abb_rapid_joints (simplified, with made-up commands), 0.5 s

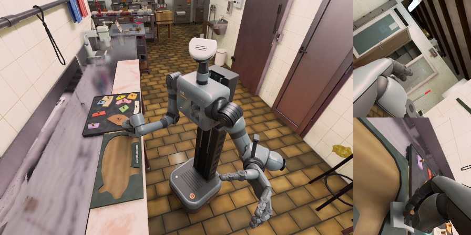R joints 2 -1 -19 116 -52 -115 41, 417 -273 59, -29 -28 -92, 60 -80 6, 7, tips 16 35 124, 25 59 125, 6 58 124, -13 40 61. L joints -17 24 66 137 -129 43 -93, 396 504 436, 97 -18 17, -16 -98 -12, 96, tips 17 13 122, 29 -106 123, 6 -107 125, -18 -107 121. Torso joints 710. Base. Camera 638 558 874, -45 -60 -66, -80 60 -1
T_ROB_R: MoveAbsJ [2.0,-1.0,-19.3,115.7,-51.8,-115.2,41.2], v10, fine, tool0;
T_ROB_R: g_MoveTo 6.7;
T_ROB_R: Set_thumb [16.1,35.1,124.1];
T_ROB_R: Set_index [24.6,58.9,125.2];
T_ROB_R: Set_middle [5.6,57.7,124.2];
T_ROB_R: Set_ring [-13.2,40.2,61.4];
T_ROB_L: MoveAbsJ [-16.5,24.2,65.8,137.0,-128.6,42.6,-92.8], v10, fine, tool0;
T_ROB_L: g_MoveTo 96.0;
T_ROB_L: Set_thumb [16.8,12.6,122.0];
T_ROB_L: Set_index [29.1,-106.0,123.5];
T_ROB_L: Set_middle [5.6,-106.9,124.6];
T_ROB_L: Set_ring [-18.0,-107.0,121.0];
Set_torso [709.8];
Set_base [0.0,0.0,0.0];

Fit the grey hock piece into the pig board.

T_ROB_R: MoveAbsJ [-1.8,2.8,-23.6,123.0,-46.9,-108.5,31.7], v60, fine, tool0;
T_ROB_R: g_MoveTo 0.0;
T_ROB_R: Set_thumb [17.6,45.9,121.1];
T_ROB_R: Set_index [23.6,52.8,123.2];
T_ROB_R: Set_middle [5.6,54.6,123.0];
T_ROB_R: Set_ring [-13.3,41.3,57.4];
